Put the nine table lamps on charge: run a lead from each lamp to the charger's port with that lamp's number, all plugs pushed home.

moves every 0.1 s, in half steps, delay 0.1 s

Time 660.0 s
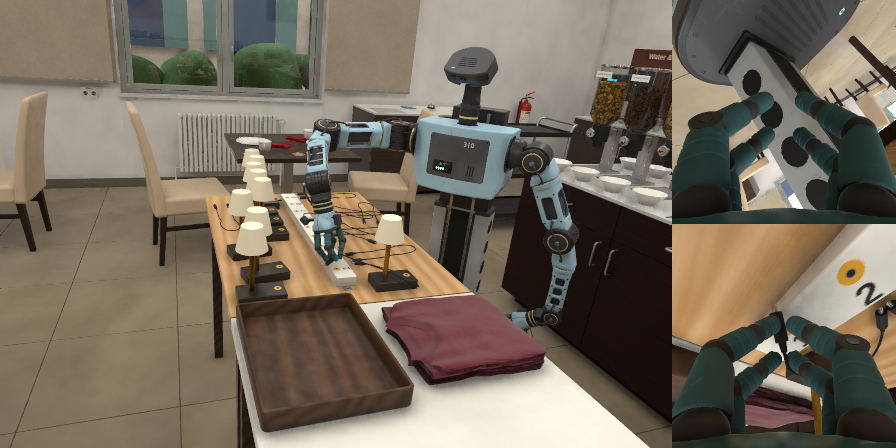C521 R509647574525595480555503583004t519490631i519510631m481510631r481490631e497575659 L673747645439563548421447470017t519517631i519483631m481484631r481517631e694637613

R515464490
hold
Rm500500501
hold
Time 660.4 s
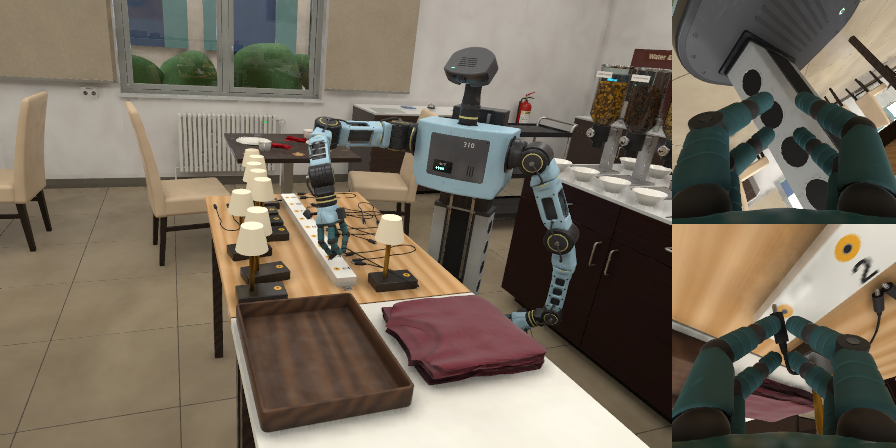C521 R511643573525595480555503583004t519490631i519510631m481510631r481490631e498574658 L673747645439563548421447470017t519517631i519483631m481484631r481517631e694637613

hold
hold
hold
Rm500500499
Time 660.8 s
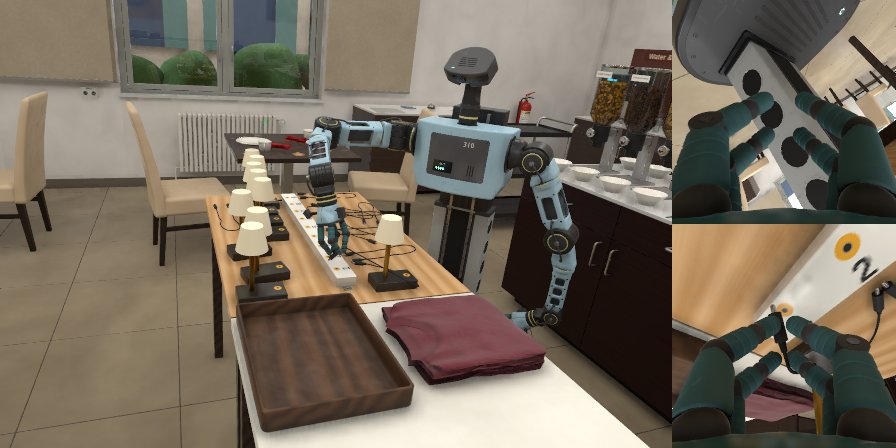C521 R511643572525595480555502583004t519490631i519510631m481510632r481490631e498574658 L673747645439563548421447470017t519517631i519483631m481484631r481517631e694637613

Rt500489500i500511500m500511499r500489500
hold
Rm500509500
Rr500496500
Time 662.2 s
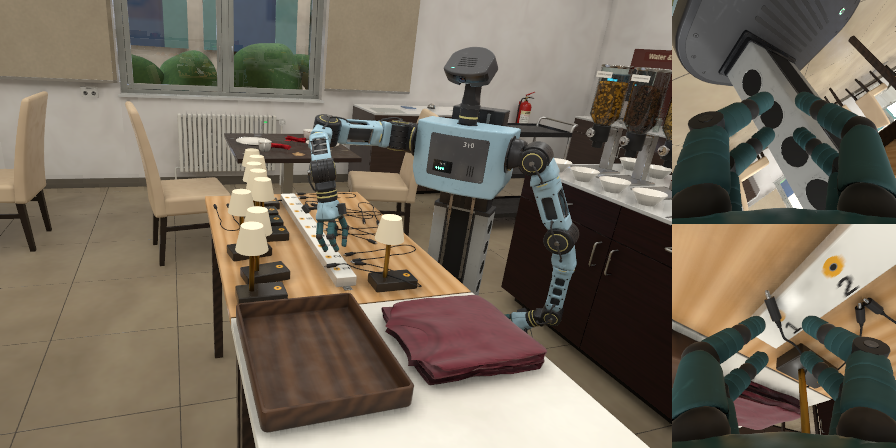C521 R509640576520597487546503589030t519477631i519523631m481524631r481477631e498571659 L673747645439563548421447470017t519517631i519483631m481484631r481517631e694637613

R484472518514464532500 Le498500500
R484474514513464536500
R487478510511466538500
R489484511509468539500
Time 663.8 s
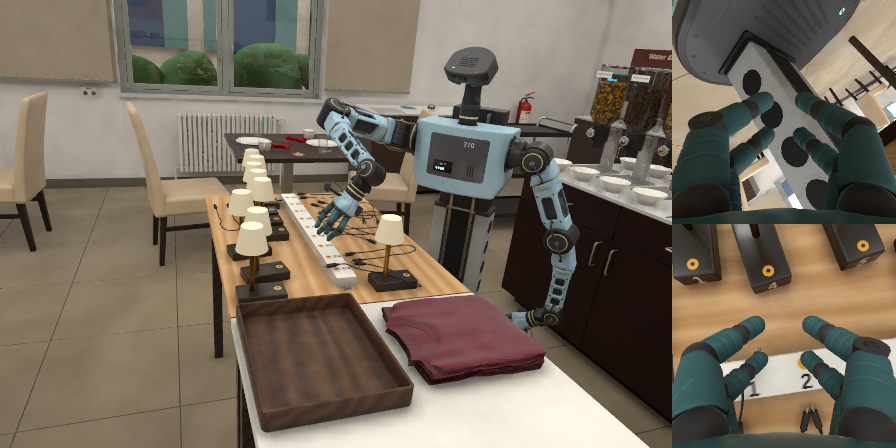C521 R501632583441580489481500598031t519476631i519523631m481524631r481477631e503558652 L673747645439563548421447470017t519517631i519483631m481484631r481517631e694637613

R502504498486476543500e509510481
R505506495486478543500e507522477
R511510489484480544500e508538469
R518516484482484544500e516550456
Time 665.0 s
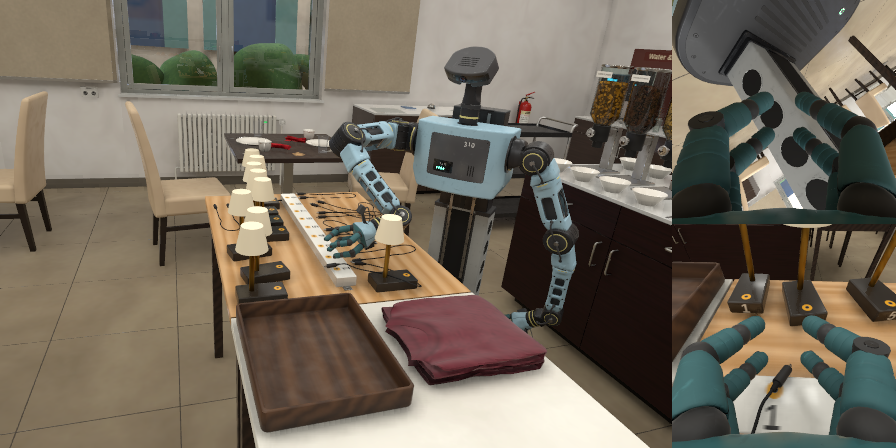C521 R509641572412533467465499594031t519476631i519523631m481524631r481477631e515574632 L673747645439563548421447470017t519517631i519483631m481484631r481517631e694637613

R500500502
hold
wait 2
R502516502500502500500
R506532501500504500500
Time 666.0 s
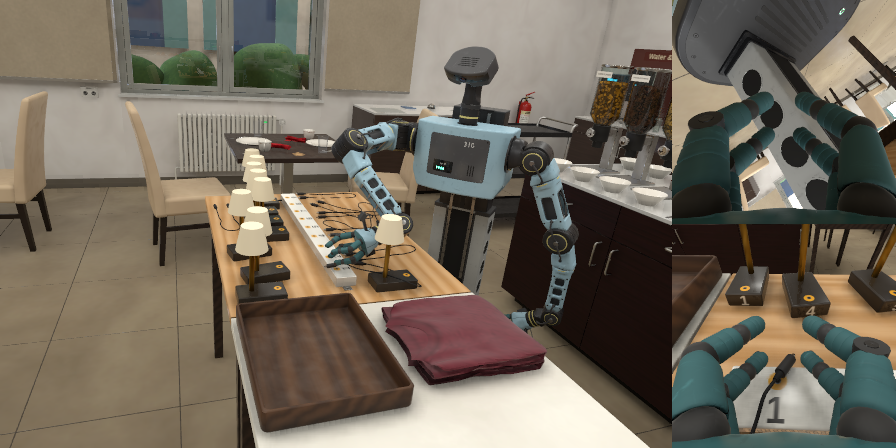C521 R509647572411532468466499594031t519476631i519523631m481524631r481477631e518580630 L673747645439563548421447470017t519517631i519483631m481484631r481517631e694637613

R500516502
R500508502
hold
Rt500505500i500496500m500495500r500504500
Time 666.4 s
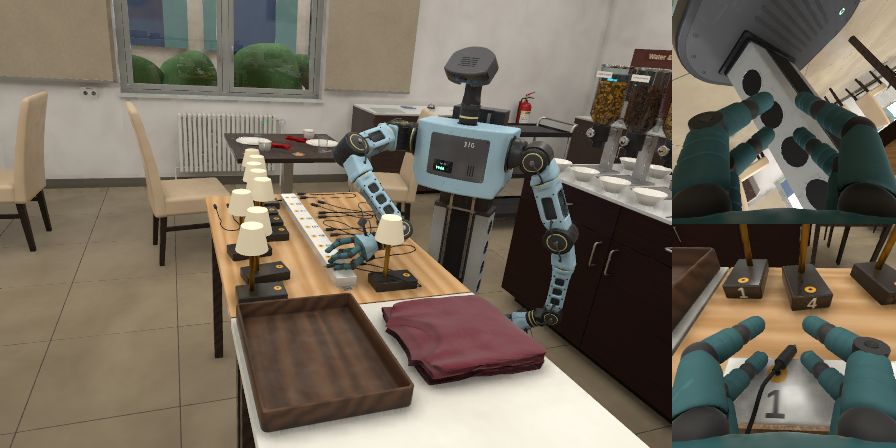C521 R510650572411532468466499594031t519476631i519523631m481524631r481477631e518581630 L673747645439563548421447470017t519517631i519483631m481484631r481517631e694637613

hold
Rt500505500i500496500m500495500r500504500
Rt500505500i500496500m500495500r500504500
Rt500505500i500496500m500495500r500504500
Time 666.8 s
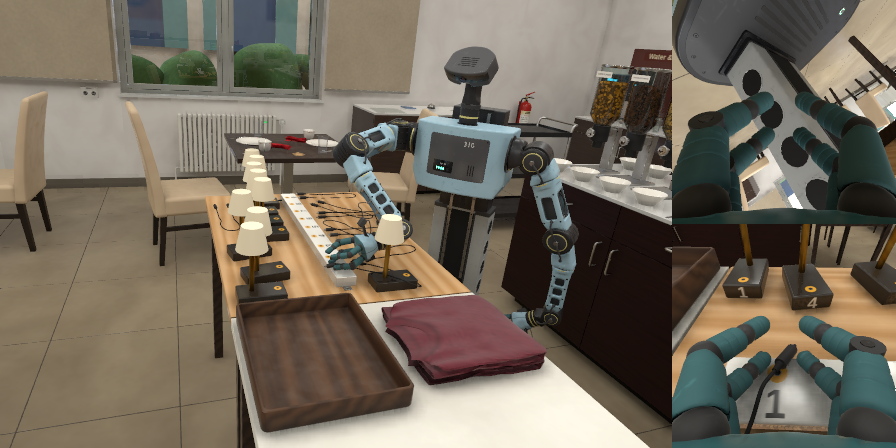C521 R510650572411533468466499594021t519482631i519520631m481519631r481480631e518581630 L673747645439563548421447470017t519517631i519483631m481484631r481517631e694637613

Rt500505500i500496500m500495500r500504500
Rt500505500i500496500m500495500r500504500
Rt500505500i500496500m500495500r500504500
Rt500505500i500496500m500495500r500504500
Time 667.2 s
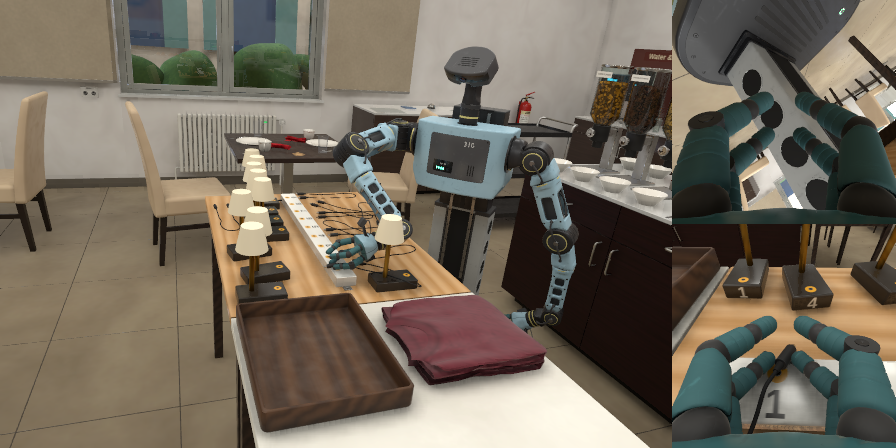C521 R510650572411533468466499594012t519487631i519516631m481514631r481484631e518581630 L673747645439563548421447470017t519517631i519483631m481484631r481517631e694637613

Rt500505500i500496500m500499499r500499500
Rt500505500i500496500m500500499r500499500
Rt500504500i500496500
Ri500496500
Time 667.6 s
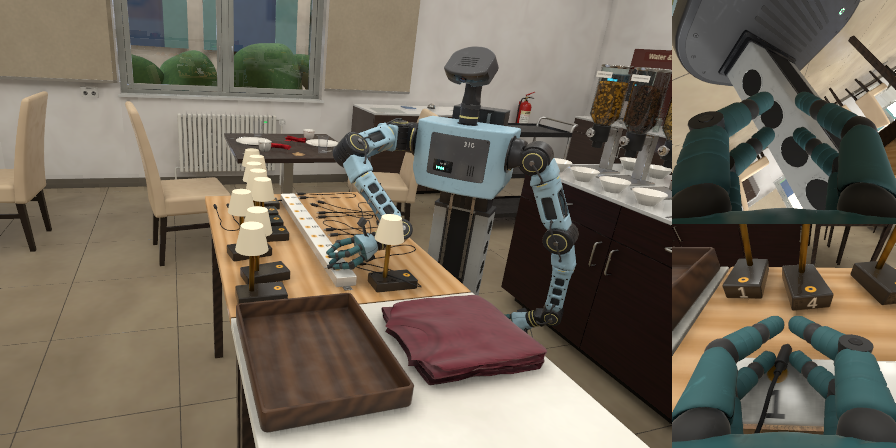C521 R510650572411533468466499594000t519494631i519510631m481513631r481484631e518581630 L673747645439563548421447470017t519517631i519483631m481484631r481517631e694637613

Ri500496500
R500496502t500495500i500501500m500497500r500506500
R500488502i500501500
R500474502r500506500
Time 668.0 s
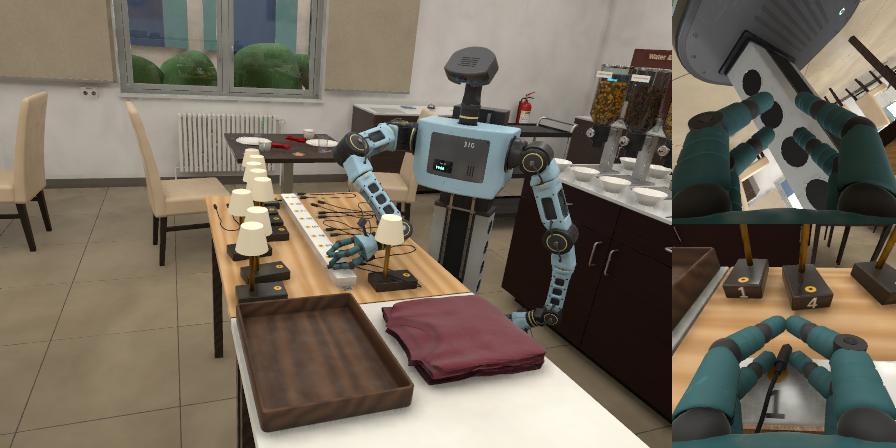C521 R510650572411533468466499594000t519493631i519509631m481513631r481486632e518581630 L673747645439563548421447470017t519517631i519483631m481484631r481517631e694637613

R500456502r500505499
R499446504m500496499r500505499
R500454502m500495499r500506498
hold
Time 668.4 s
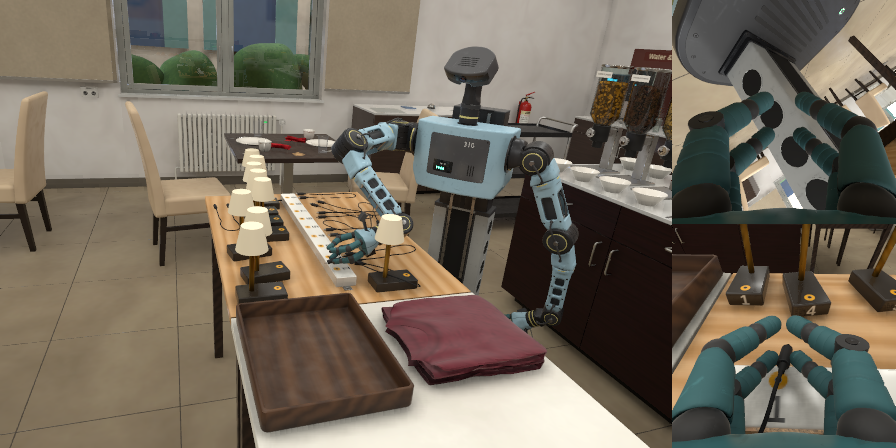C521 R510644572411533468466500594003t519490631i519510631m481513632r481487632e516576631 L673747645439563548421447470017t519517631i519483631m481484631r481517631e694637613

R500488502m500494499r500506498
Rm500493498r500507498
hold
Rm500492497r500507497
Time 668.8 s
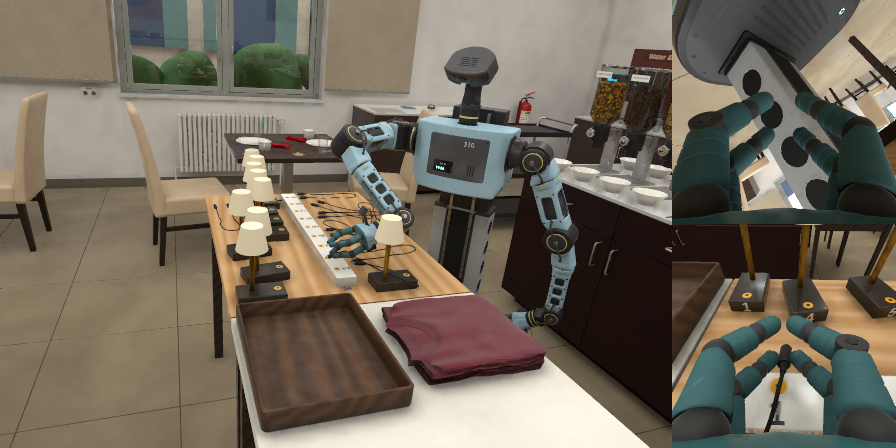C521 R510641572411533468466499594003t519490631i519510631m481513633r481488632e516575631 L673747645439563548421447470017t519517631i519483631m481484631r481517631e694637613

R499498504r500508497
R494496511503502492500
R491492519506502483500m500491496r500508497
R489490523508506473500m500490496r500508496
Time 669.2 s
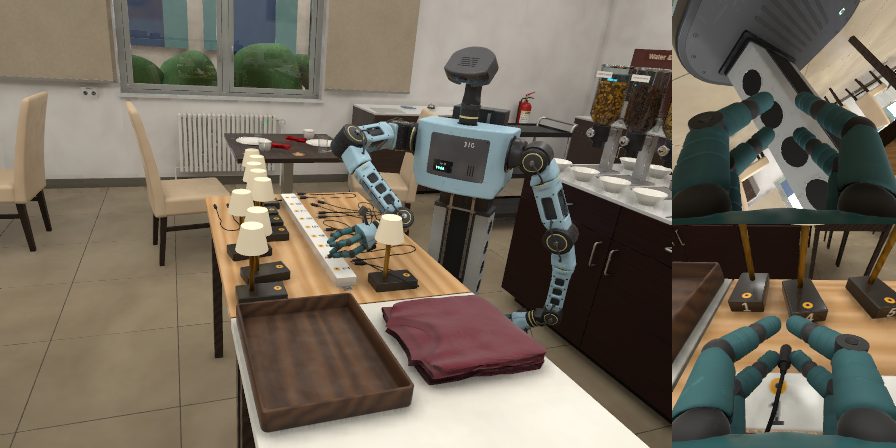C521 R509641573411533468466499594003t519490631i519510631m481513632r481488632e516575632 L673747645439563548421447470017t519517631i519483631m481484631r481517631e694637613

R489490521511510465500r500509496
R490490517511516461500m500490496
R493490511512518457500m500489495
R495490507510520457500r500510496
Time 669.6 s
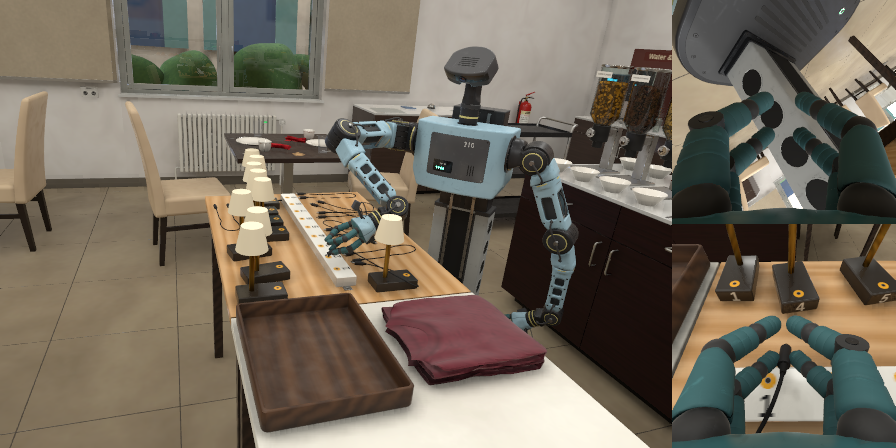C521 R508640576417549474471500596003t519490631i519510631m481512632r481488632e511572637 L673747645439563548421447470017t519517631i519483631m481484631r481517631e694637613

R498490504510522457500m500489495
R498488502508522457500m500489495
R500488500506522456500r500511496
R502488498502524456500m500488495r500512495
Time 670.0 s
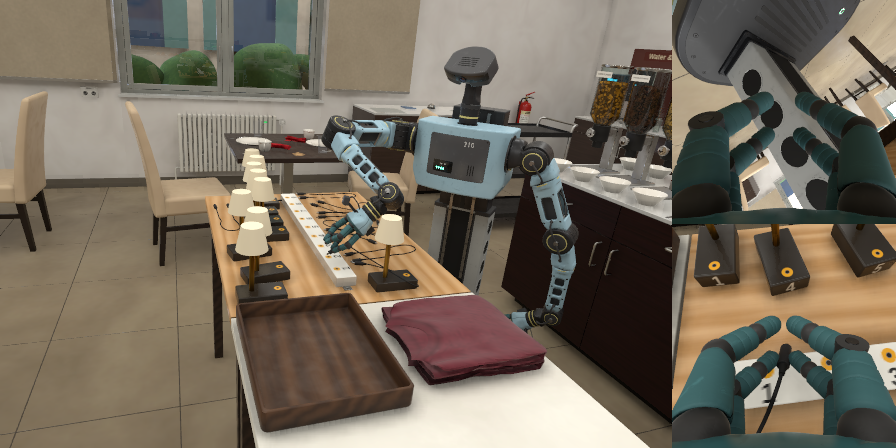C521 R508640577428569487482500598003t519490631i519510631m481512632r481488632e507570641 L673747645439563548421447470017t519517631i519483631m481484631r481517631e694637613

R502490496502524456500
R505492495500524456500
R505494493497524457500m500487495r500513495
R506496489495524457500
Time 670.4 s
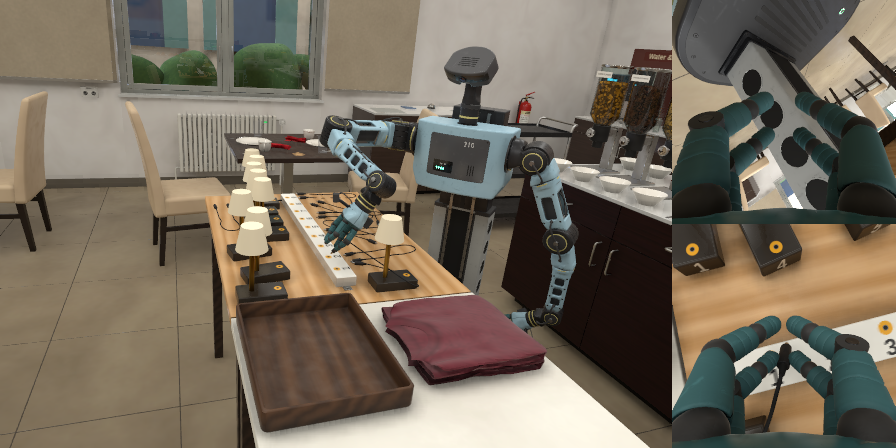C521 R508638576446584496495502600003t519490631i519510631m481512631r481488632e505571644 L673747645439563548421447470017t519517631i519483631m481484631r481517631e694637613

R502498486494524457500m500487494r500513494
R496500483492522457500m500486494r500514494
R492500481490520456500
R492502483489518460500r500514494
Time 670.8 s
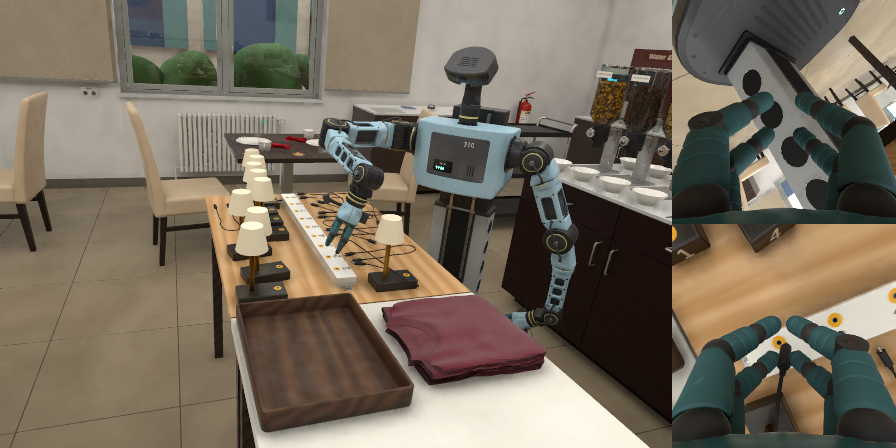C521 R509638574467594499509504600003t519490631i519510631m481512632r481488631e504573646 L673747645439563548421447470017t519517631i519483631m481484631r481517631e694637613

R493506489489516464500m500485494e490512517
R504512497488512470500m500485493r500515494e489510519
R513516506489508474500m500498500r500502500
R513514508m500503501r500497501
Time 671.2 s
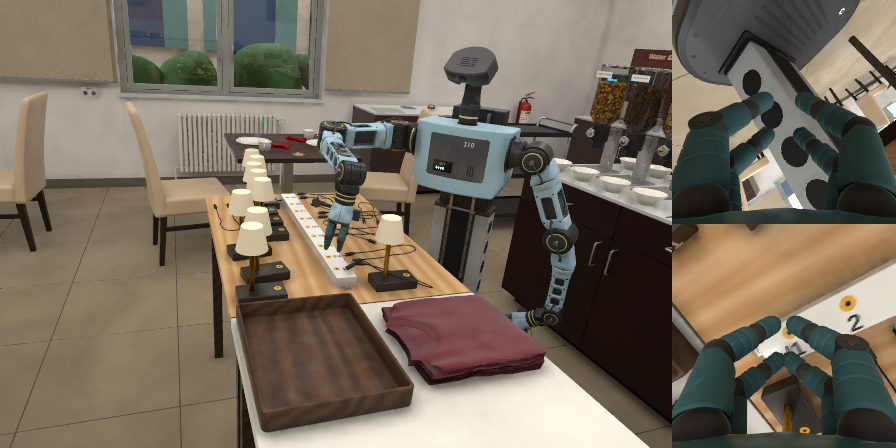C521 R509640571488599495520507598003t519490631i519510631m481506629r481494629e502575649 L673747645439563548421447470017t519517631i519483631m481484631r481517631e694637613

Rm500504501r500496501
hold
Rm500502501
hold
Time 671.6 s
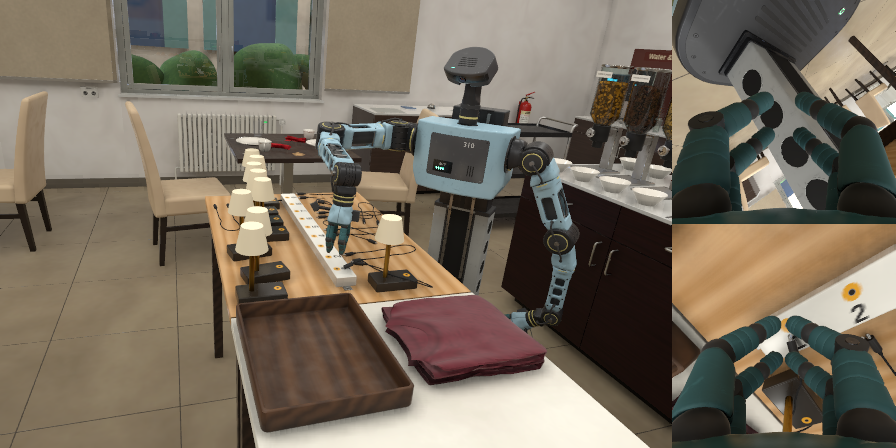C521 R511641572493600493522508597003t519490631i519510631m481509631r481490631e501576651 L673747645439563548421447470017t519517631i519483631m481484631r481517631e694637612

hold
Rt500489500i500511500m500511500r500489500
hold
hold
hold
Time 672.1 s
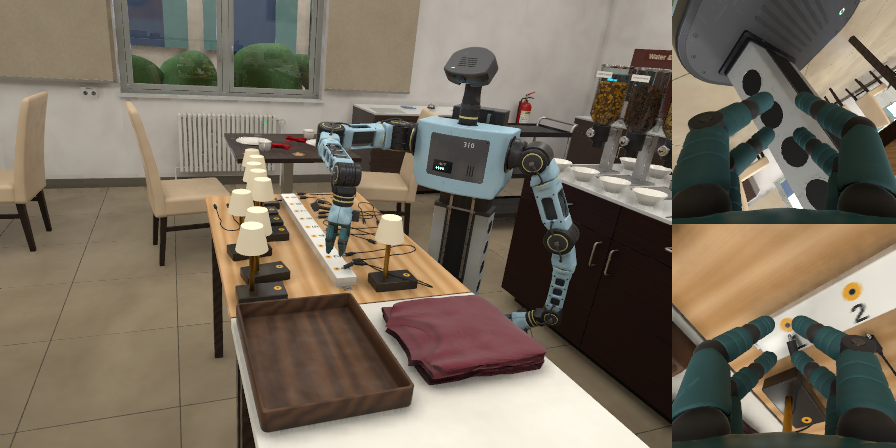C521 R511641572493600493522508597021t519481631i519518631m481518631r481482631e501576651 L673747645439563548421447470017t519517631i519483631m481484631r481517631e694637612

hold
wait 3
R504498502495496505500t500499500i500501500m500501500r500499500
R508496503492492513500
R514496504487488521500i500501500
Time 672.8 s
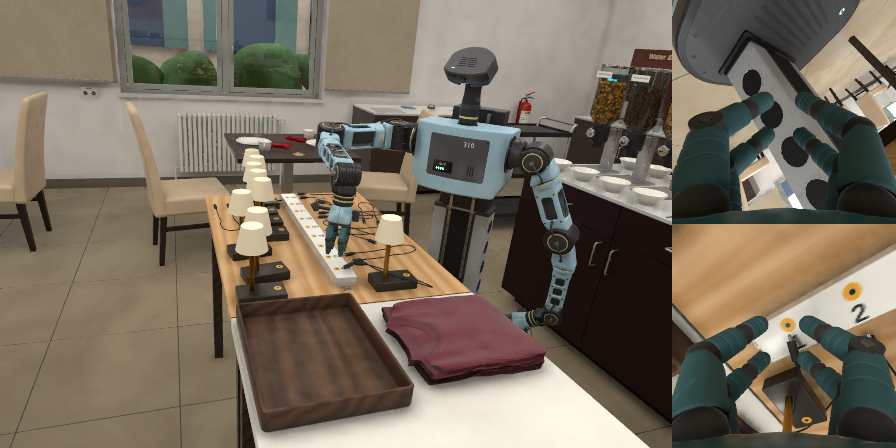C521 R511641572492599492521510597026t519479631i519521631m481521631r481479631e501576651 L673747645439563548421447470017t519517631i519483631m481484631r481517631e694637612

R517496506484484528500
R519498507482482532500
R519498507481480534500
R521500507481480536500
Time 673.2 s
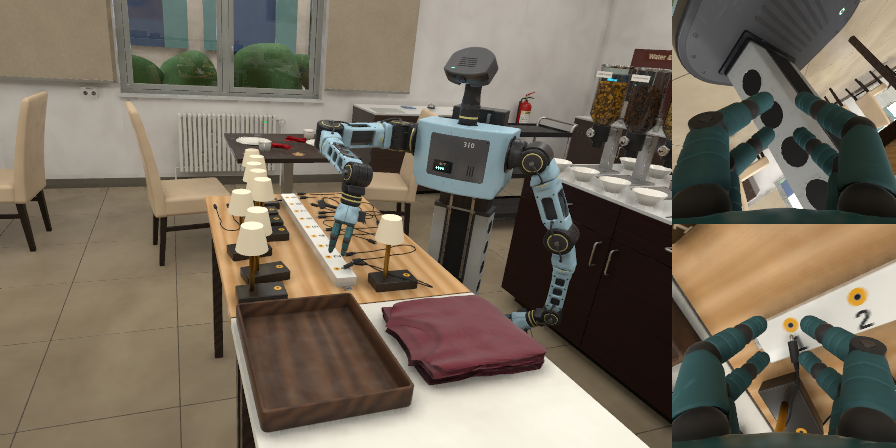C521 R513641572478596482510520597027t519478631i519522631m481522631r481478631e500574653 L673747645439563548421447470017t519517631i519483631m481484631r481517631e694637612

R522500505481480536500
R523504507481480536500
R521504507481480534500
R521506507482482530500
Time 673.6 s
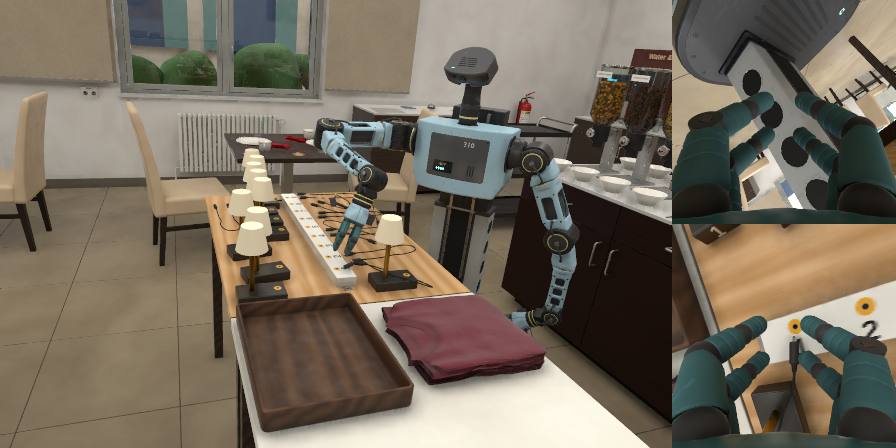C521 R516641573462588470494530595027t519478631i519522631m481522631r481478631e500574654 L673747645439563548421447470017t519517631i519483631m481484631r481517631e694637612

R517506506484484526500
R515506506487486521500
R512504504490490517500
R508502503494494511500
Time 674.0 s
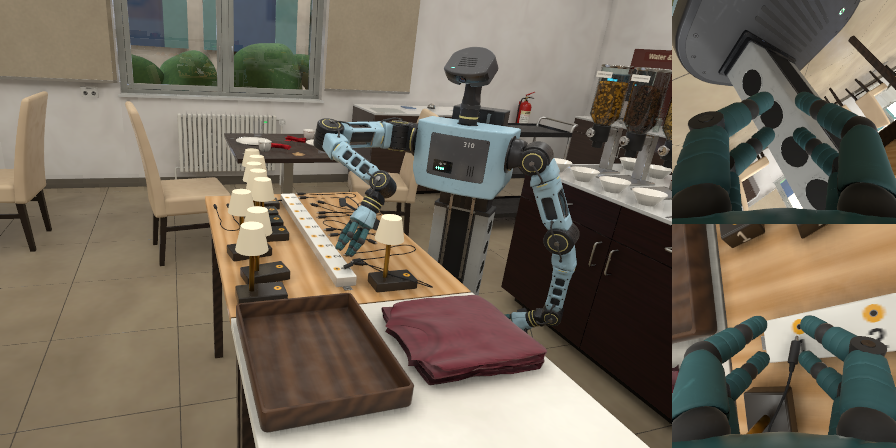C521 R518642573454580460483536592027t519478631i519522631m481522631r481478631e500575653 L673747645439563548421447470017t519517631i519483631m481484631r481517631e694637612

hold
hold
hold
hold
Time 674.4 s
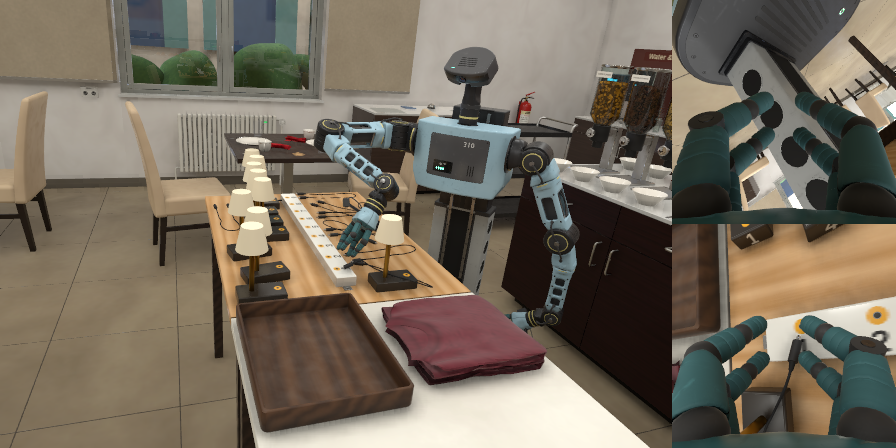C521 R519642573451576457478537590027t519478631i519522631m481522631r481478631e500575653 L673747645439563548421447470017t519517631i519483631m481484631r481517631e694637612

hold
hold
R498500502
hold
hold
R499500504
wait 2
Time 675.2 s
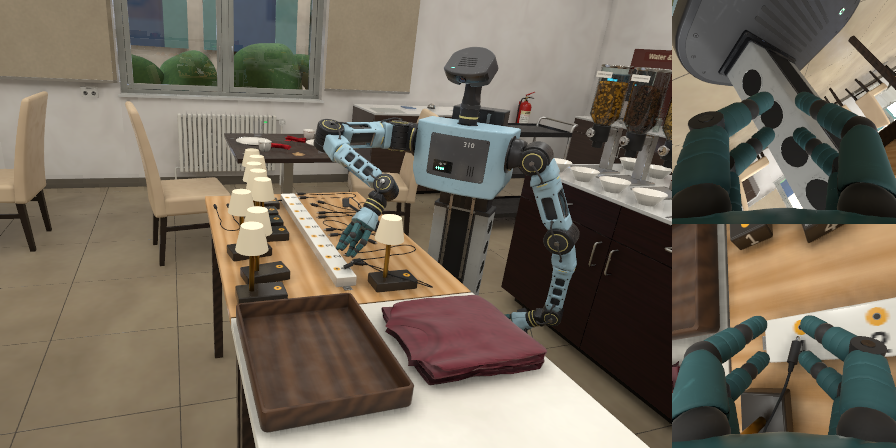C521 R519642573451576457478537590027t519478631i519522631m481522631r481478631e500575653 L673747645439563548421447470017t519517631i519483631m481484631r481517631e694637612

hold
R504512501495500507500
R508524501492502513500
R508532501492502513500
R506532503
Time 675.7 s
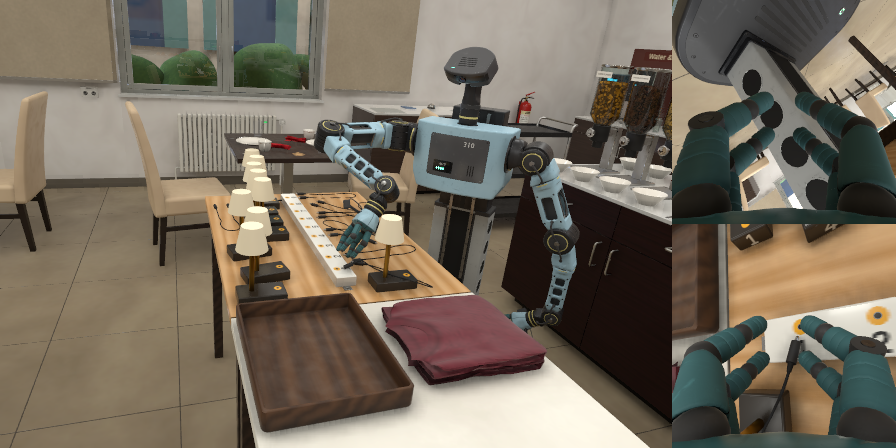C521 R519644573449574456478538590027t519478631i519522631m481522631r481478631e501576652 L673747645439563548421447470017t519517631i519483631m481484631r481517631e694637612

R502530502
R500524502
hold
hold
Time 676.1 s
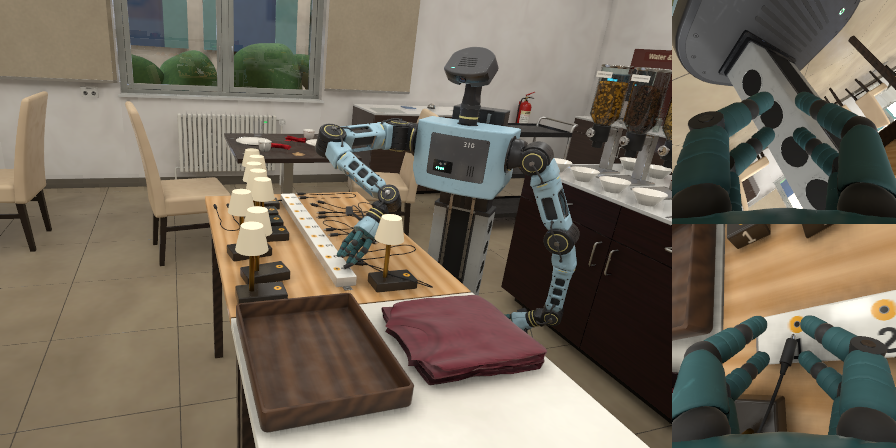C521 R519649573446571455477539589027t519478631i519522631m481522631r481478631e502579650 L673747645439563548421447470017t519517631i519483631m481484631r481517631e694637612

hold
Rt500506500i500494500m500495500r500504500
hold
R500500502t500506500m500495500r500504500
